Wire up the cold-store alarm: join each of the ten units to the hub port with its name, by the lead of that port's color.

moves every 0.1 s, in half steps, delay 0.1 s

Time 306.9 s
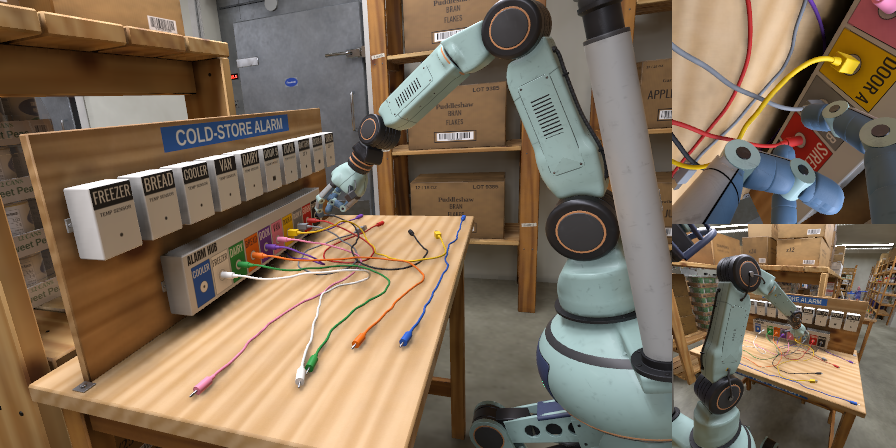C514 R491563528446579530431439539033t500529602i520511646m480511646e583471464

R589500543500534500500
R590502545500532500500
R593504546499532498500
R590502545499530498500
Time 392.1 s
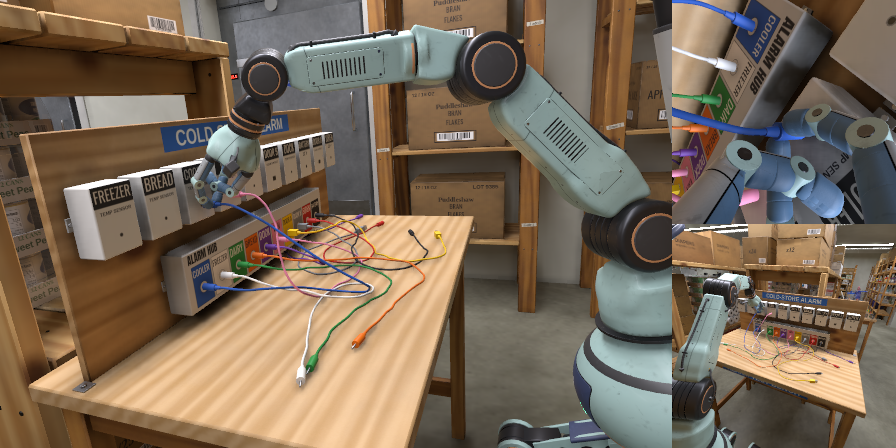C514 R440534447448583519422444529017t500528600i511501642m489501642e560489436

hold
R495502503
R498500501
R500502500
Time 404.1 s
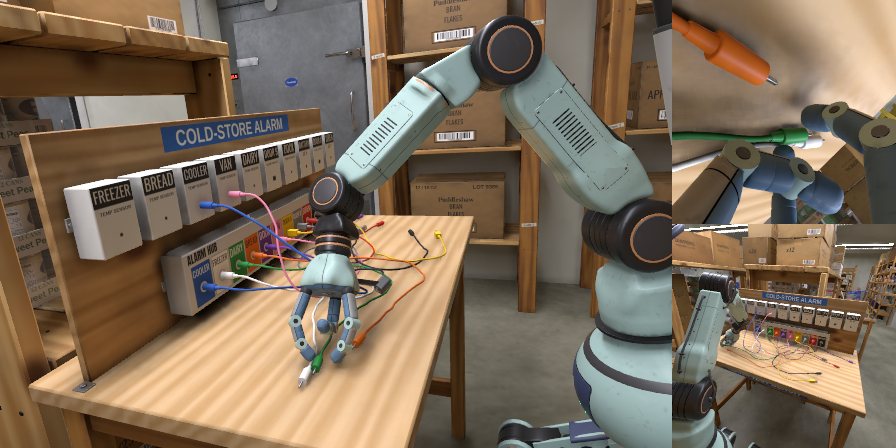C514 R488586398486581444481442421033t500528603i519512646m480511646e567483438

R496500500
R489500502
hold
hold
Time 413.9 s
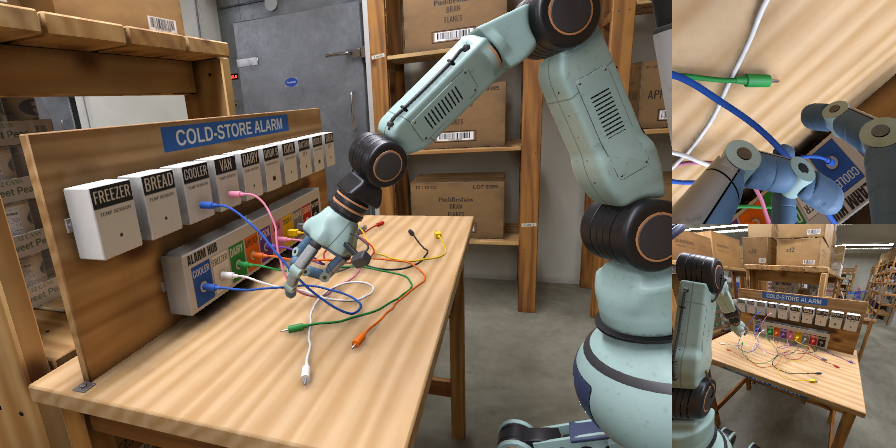C514 R478569423442581497419442497033t500529602i520511646m480511647e587472437

R500546504502476499500
R499548506502474499500
R499546506500482500500
R500548504500490500500
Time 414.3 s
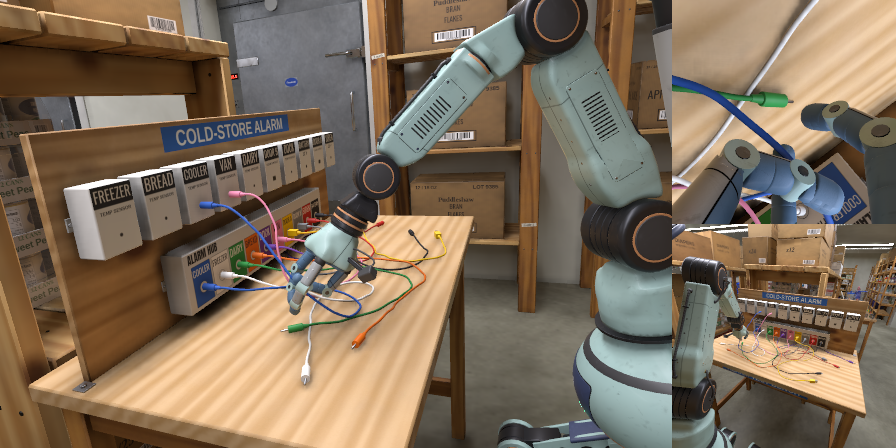C514 R478578423444582489420442484033t500529602i520511646m480511647e582474438

R501538502500494500500
R500524500
R500512500
hold
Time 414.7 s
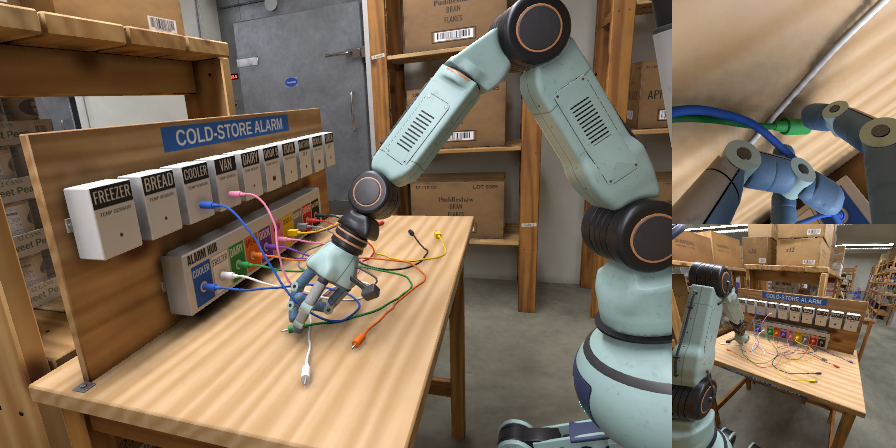C514 R478587424444582485421442480033t500529602i520511646m480511647e577477438

hold
hold
Ri495497500m505498500
Ri487493495m513493495
Ri485492492m515492492
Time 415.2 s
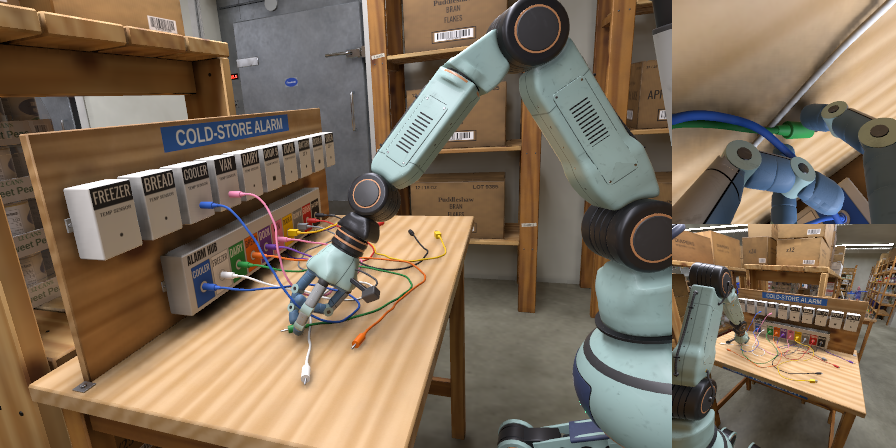C514 R477587424444582485421442479031t500529602i518510647m482510647e576477438

Ri485492492m514491492
Ri486493491m514492491
Ri485495491m515495491
Ri485497491m516497491
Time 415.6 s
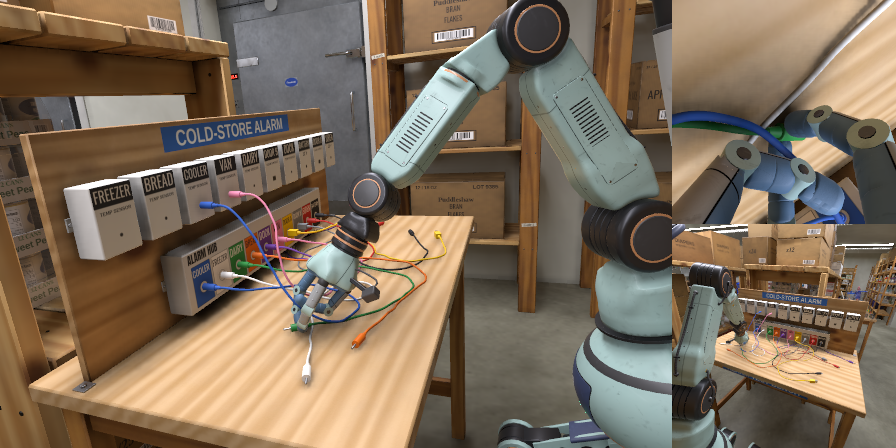C514 R477587424444582485421442479018t500529602i511503642m489503643e576477438

Rt500499499
Rt500499498
hold
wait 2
R506486498
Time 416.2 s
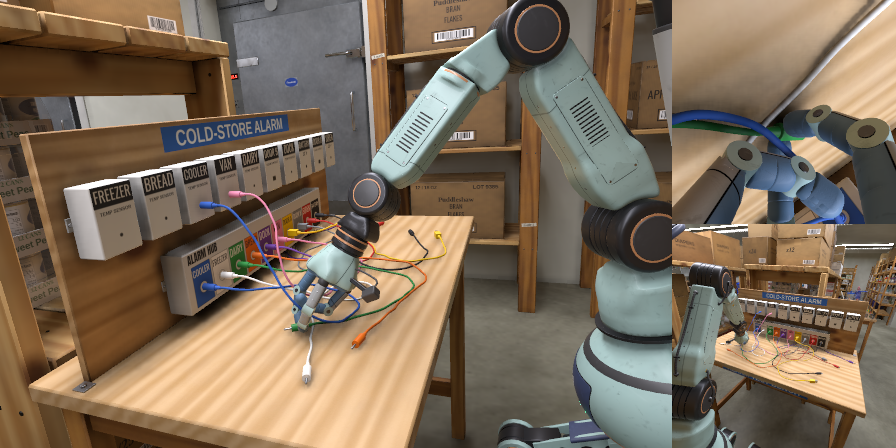C514 R477587424444582485421442479018t500528600i511502642m489503642e576477438

R511466498
R515440502
R518420510
R518412522
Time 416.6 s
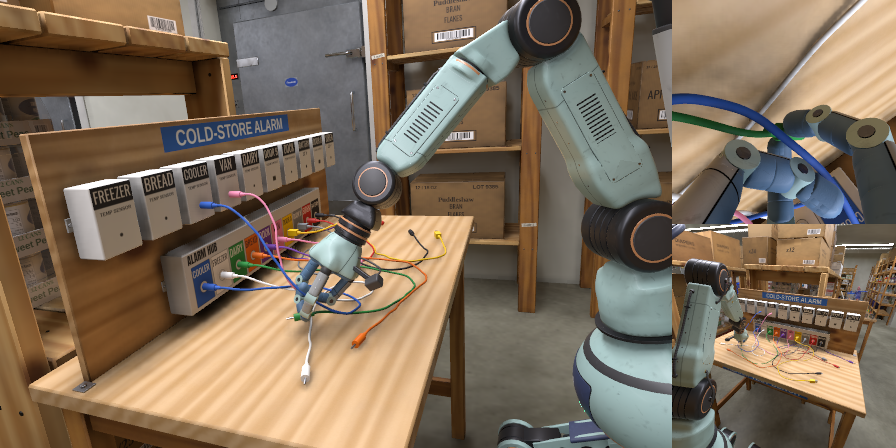C514 R480580424444582485421442479018t500528600i511502642m489502642e582474438

R517410534500502500500
R511412547500510500500
R506416558500520500500
R501424566500524500500
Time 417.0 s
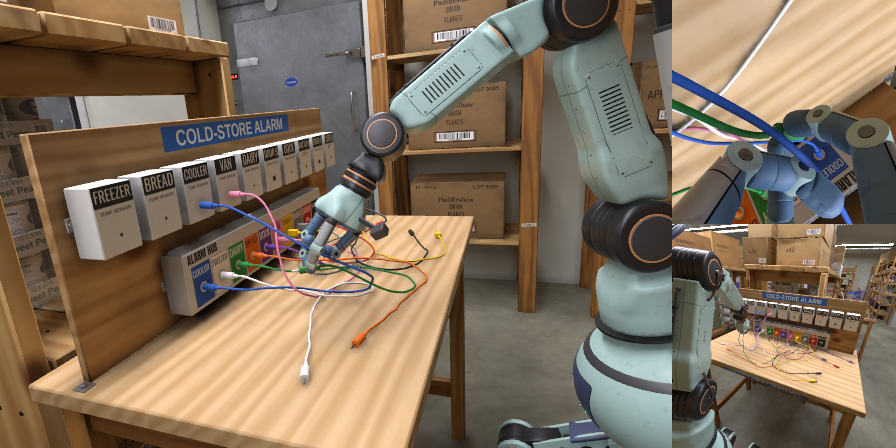C514 R483560431443581487421442482018t500528600i511502642m489502642e596469439

R498430572500526500500
R492436578500526500500
R490442582502524499500
R486448587502524499500
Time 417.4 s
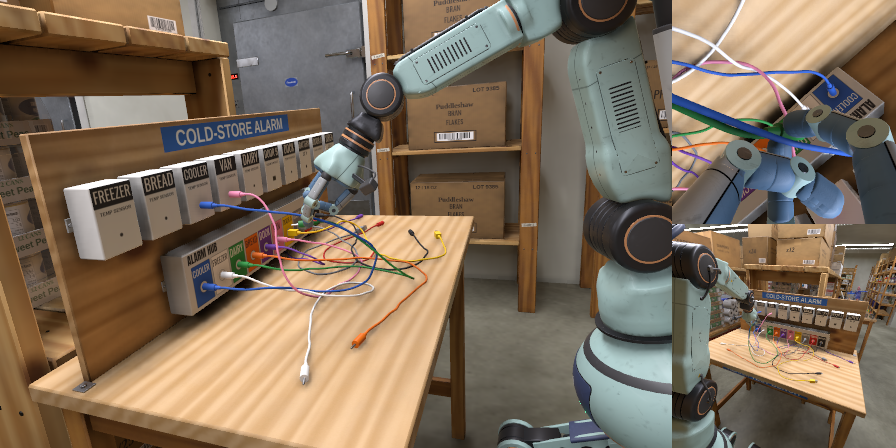C514 R483545447442581497419442497018t500528600i511502642m489502642e602468439

R483454589500526500500
R480460588500526500500
R477464590503526501500
R475470591503528501500
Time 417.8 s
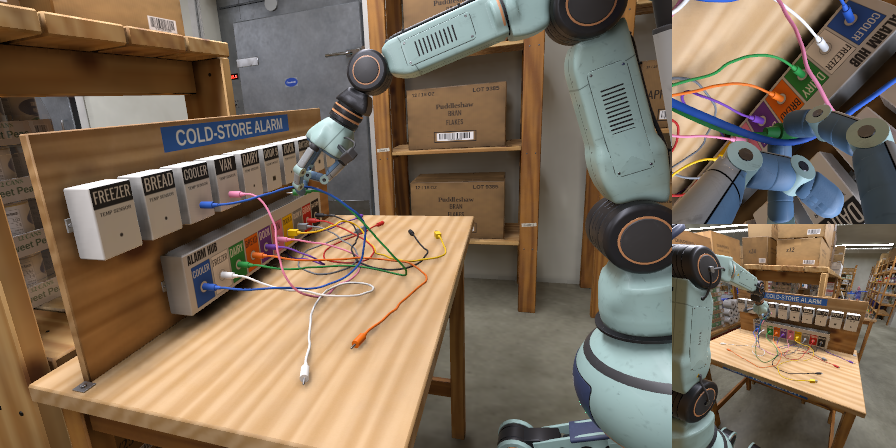C514 R480534466443582508419442513017t500527600i511502642m489502642e598469440

R471474589501528502500
R469482581501520502500
R468490570500510500500
R471498551
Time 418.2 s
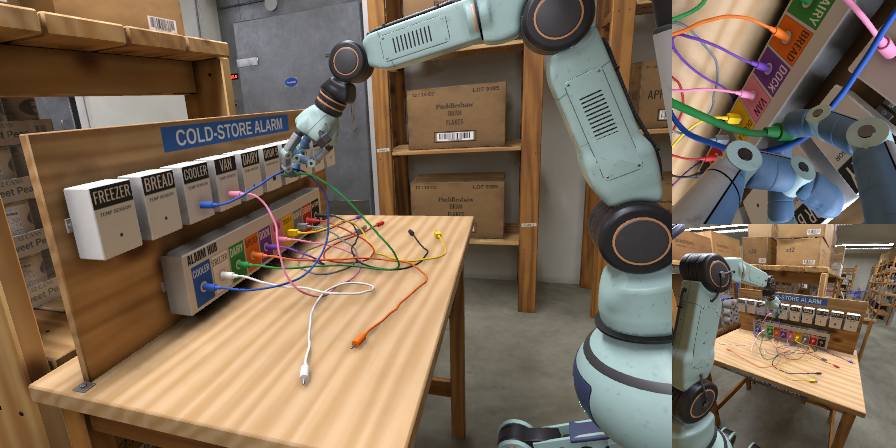C514 R473528486445582519423442527018t500528600i511502642m489502642e589472444

R475504532
R488504515
R496500505
hold
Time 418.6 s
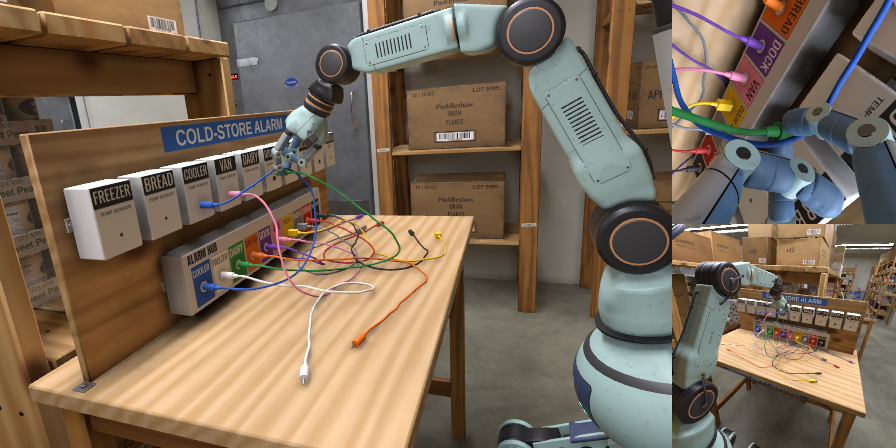C514 R468529493446582519423443528017t500528600i512501642m490503642e582475447

hold
R492508495501502502500
R485514491501504502500
R478520488500506500500
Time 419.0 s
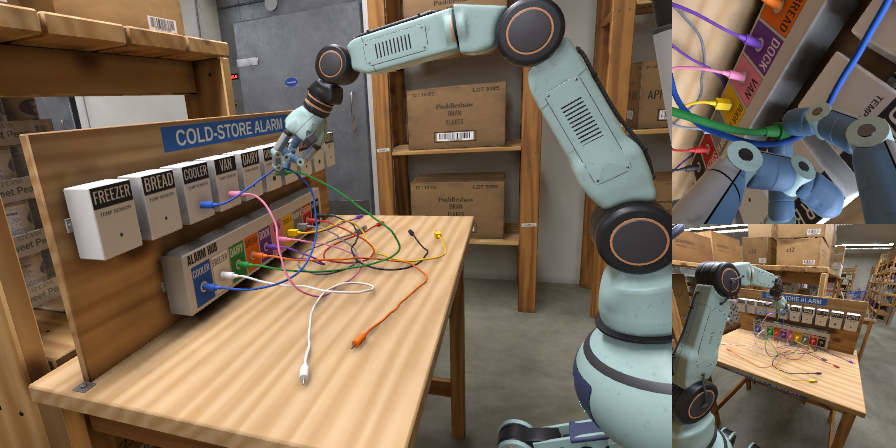C514 R468529493445581520424442528017t500528600i512501642m490503642e582476447

R474522488501506502500
R473518491501506502500
R478512495501506502500
R484504501
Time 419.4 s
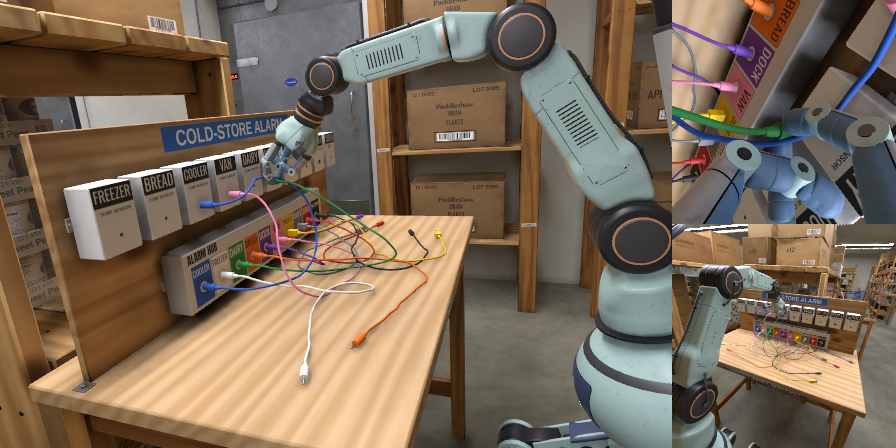C514 R462533491446581523425441532017t500528600i512501642m490503642e578478448

R488502503
R489500505
R489500505
R489500505
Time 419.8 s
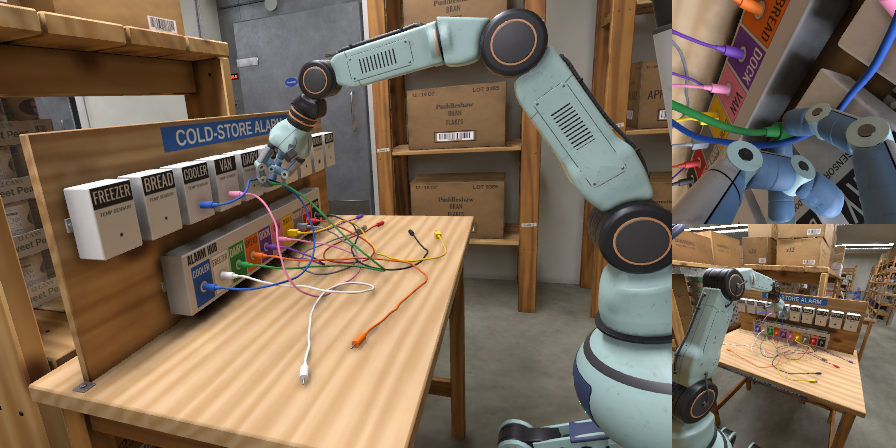C514 R459534492446581524426441532017t500527600i512501642m490503642e575479448

R489500505
hold
R494502502
hold
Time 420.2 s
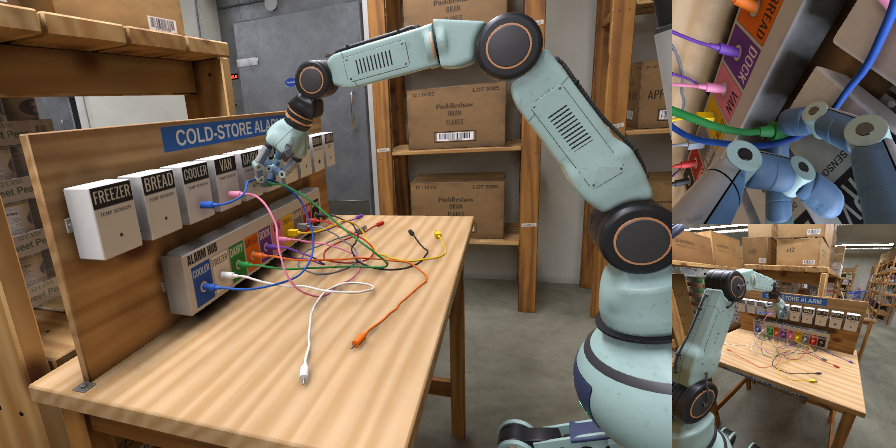C514 R458534492446581524426441532017t500528600i511498640m489500641e574480449

hold
R500500500
R506500498
R511502495
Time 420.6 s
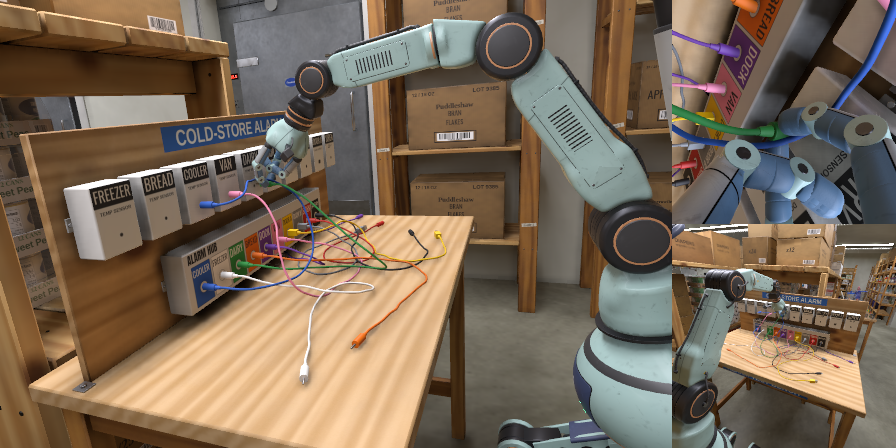C514 R458534492446581524426441532017t500528600i511498640m489500641e574480449

R513500494
R510498496
hold
hold
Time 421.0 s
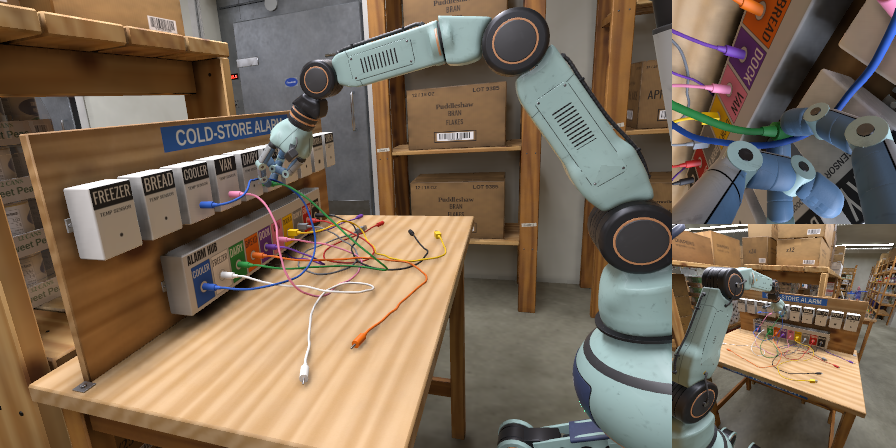C514 R460534492446580524426441532017t500528600i512500641m490501642e576479448

R500500500499500498500
hold
hold
hold
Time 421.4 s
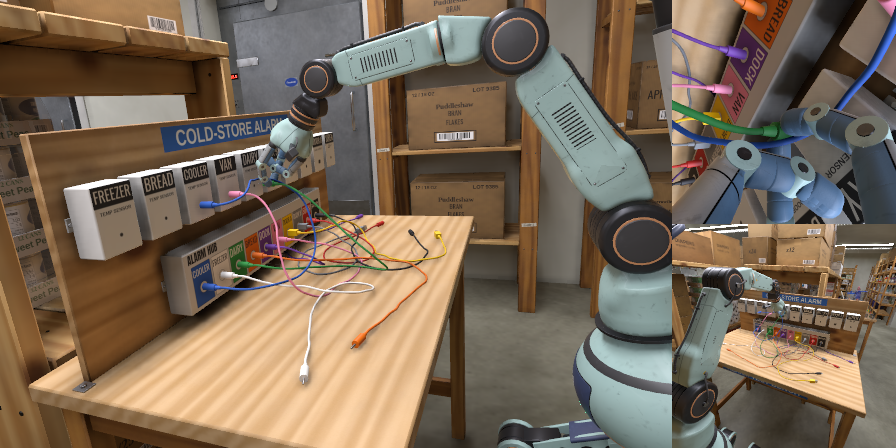C514 R460534492446581524426441533017t500528600i512500641m490501642e576479448

R494500502498502497500
R488500503497502492500
R486502504
R489502505
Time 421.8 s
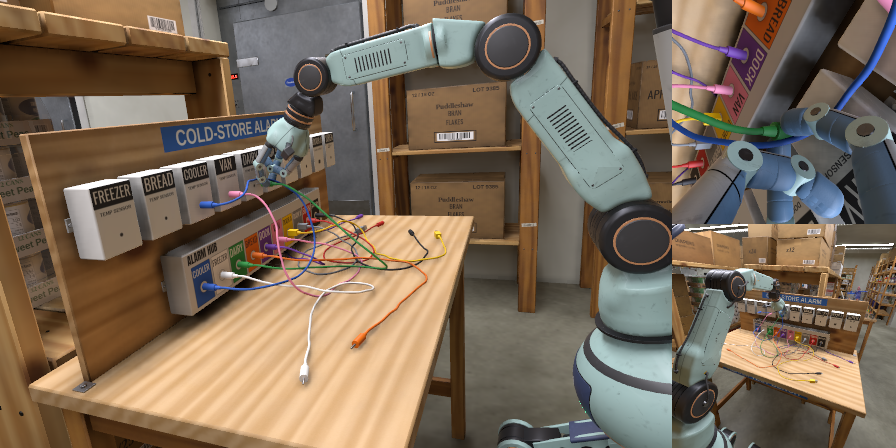C514 R459534492449583523424444534017t500527600i512500641m490501642e573480449

R490498504
R489500505
R490502504
hold
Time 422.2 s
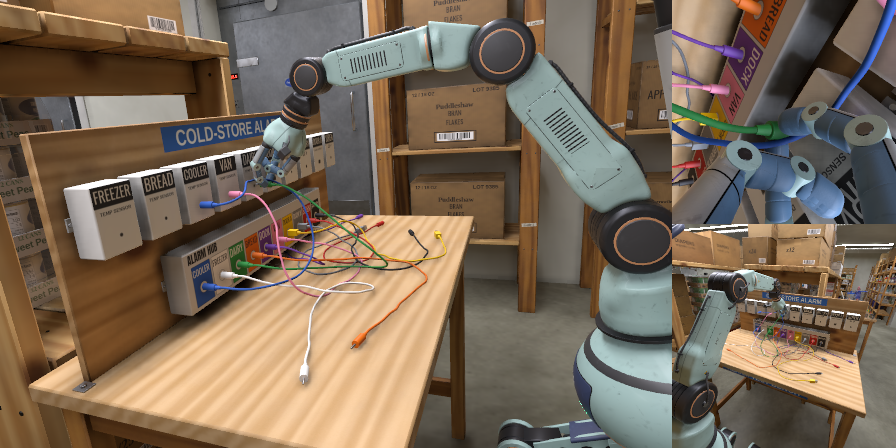C514 R457534493449583523424444534017t500528600i511498641m490500641e571482450

hold
hold
hold
hold
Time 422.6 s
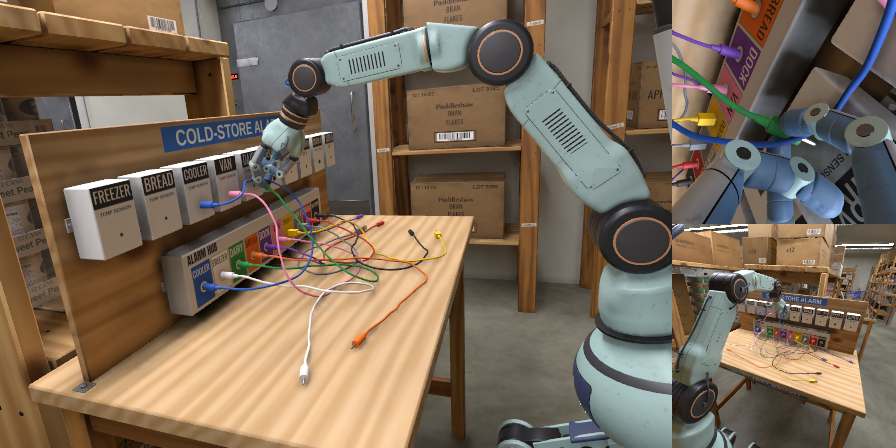C514 R457534493449583523424444534017t500528600i511500641m490501642e571482450

hold
R516494499
R532488501
R542480507
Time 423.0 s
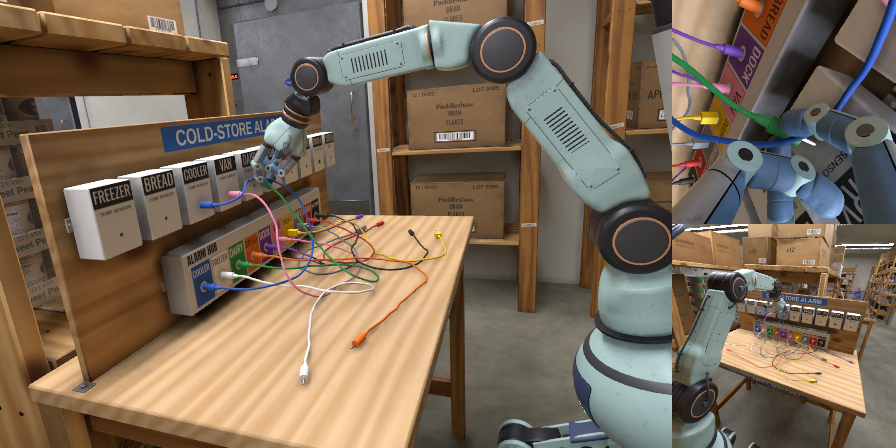C514 R459533493449583523424444534017t500528600i511500641m490501642e572481449

R544474513
R538476512
R527484509
R513492506
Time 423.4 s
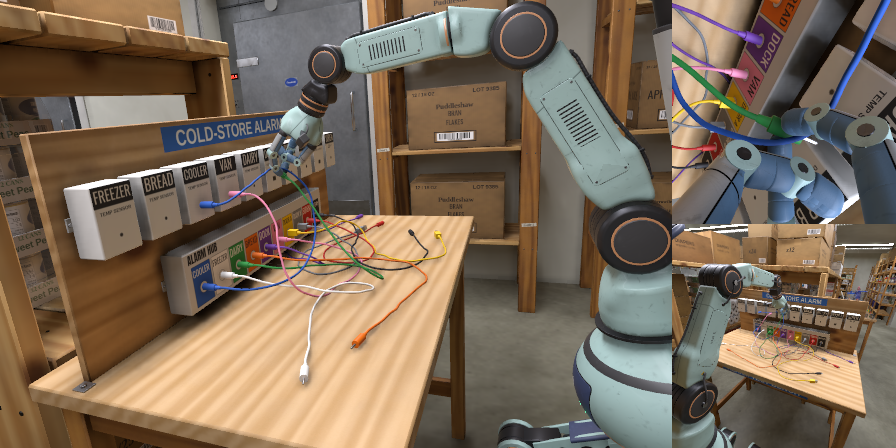C514 R467529494449583523424444534017t500528600i512500641m490502642e580477448

hold
R501500502
hold
hold
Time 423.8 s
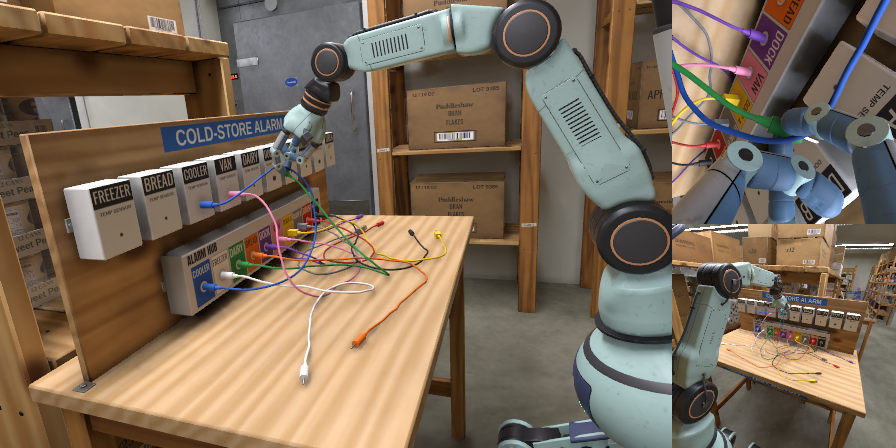C514 R469528495449583523424444534017t500527600i512500642m491503642e581476448

hold
hold
R519494493500498500500
R539492483500494500500
R555496463500486500500
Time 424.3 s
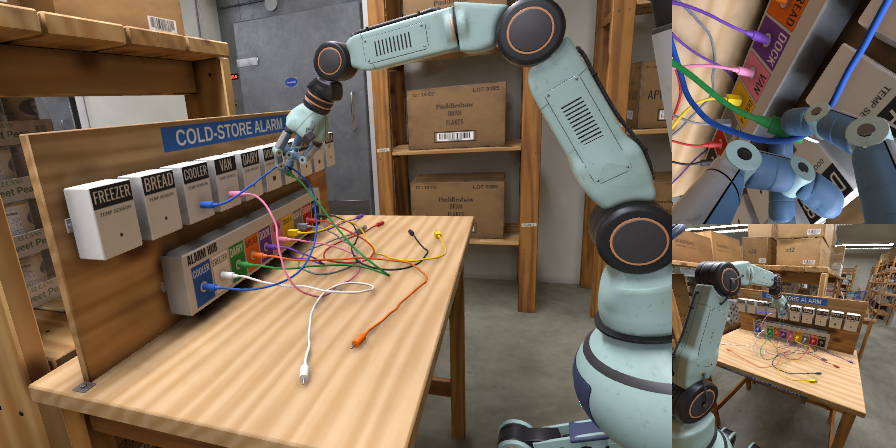C514 R471528494449583522424444533017t500528600i512500642m491503642e583475447

R560506445498480501500
R551520430498476501500
R540534421500476500500
R523546417500478500500
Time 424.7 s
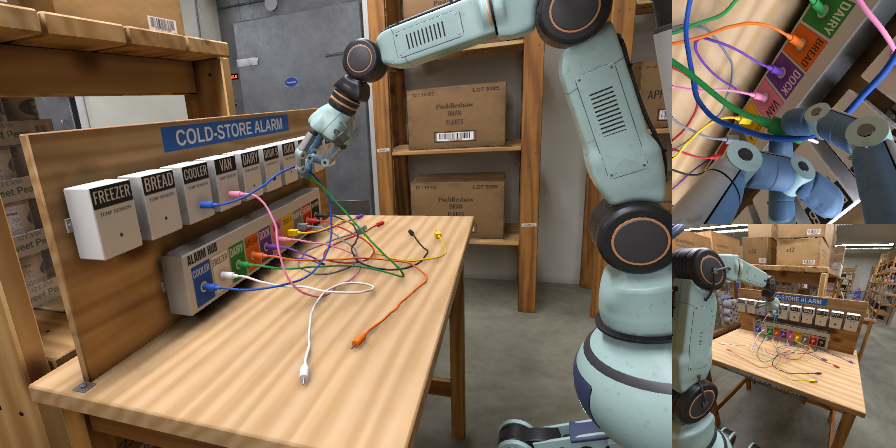C514 R482530481445582514420443521017t500527600i512500642m491503642e596469441

R513552419499478498500
R504556420499478498500
R498558421498480501500
R494560423498482501500
